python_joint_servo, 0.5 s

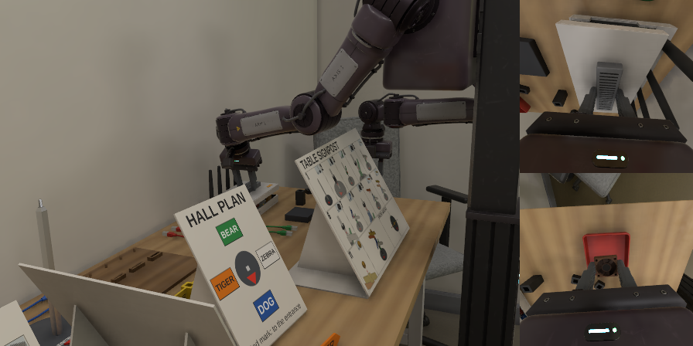R joints -39 -7 8 128 5 -88 70, 252 -263 78, 0 0 -100, -100 -9 0, 39. L joints 36 -12 -10 44 -47 -65 155, 573 -69 79, 4 -40 -92, 100 8 1, 35. Torso joints 861. Base. Camera -179 1246 484, 46 -86 -24, -88 -47 -3
right.servo_j([-0.686, -0.115, 0.134, 2.235, 0.084, -1.538, 1.222])
right.gripper.move(0.039)
left.servo_j([0.631, -0.215, -0.166, 0.762, -0.821, -1.137, 2.703])
left.gripper.move(0.035)
torso.move(0.861)
base.move(0.000, 0.000, 0.000)

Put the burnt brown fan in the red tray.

right.gripper.move(0.029)
left.servo_j([0.655, -0.211, -0.192, 0.676, -0.751, -1.071, 2.648])
left.gripper.move(0.000)
